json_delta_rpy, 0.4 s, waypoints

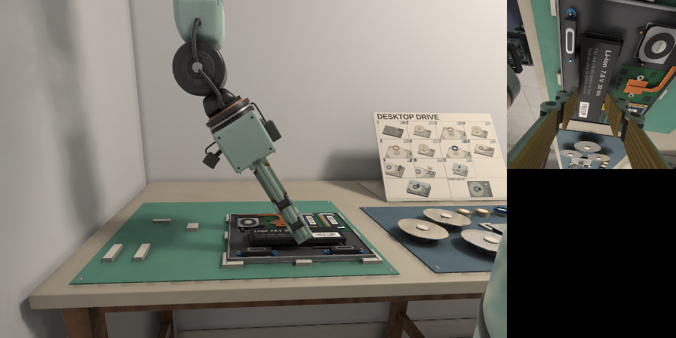R 177 -418 52, -53 0 -85, 0 -100 -1, 51. Base. Camera 299 57 288, -7 -97 -25, -100 7 1

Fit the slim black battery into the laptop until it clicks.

{"arm": {"position": {"x": 0.0, "y": -0.1, "z": -9.7}, "grip": 0.24}, "base": {"forward": -0.1, "left": 0.0, "turn_left": 0.0}}
